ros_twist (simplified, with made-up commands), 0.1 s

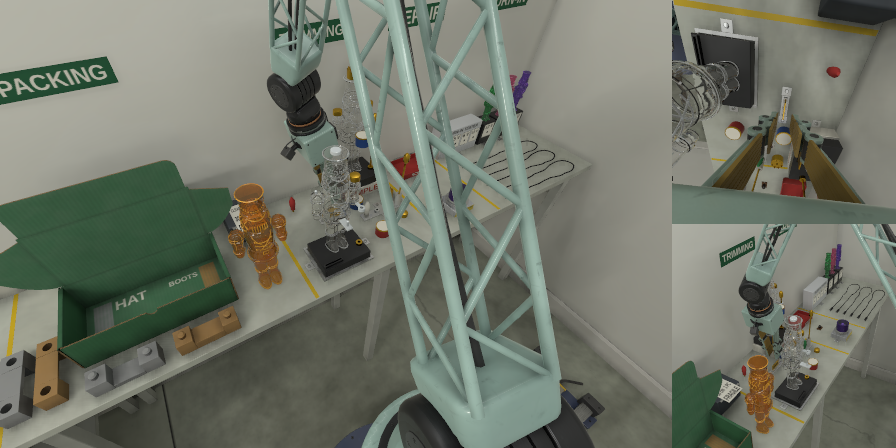R 685 -192 864, -1 -25 -97, 100 -2 -1, 26. Camera 50 169 1486, 60 -36 -72, -51 -86 0

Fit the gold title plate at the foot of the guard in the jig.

twist: {linear: {x: -0.002, y: 0.002, z: -0.052}, angular: {x: 0.00, y: 0.00, z: 0.00}}
gripper: {position: 0.026}
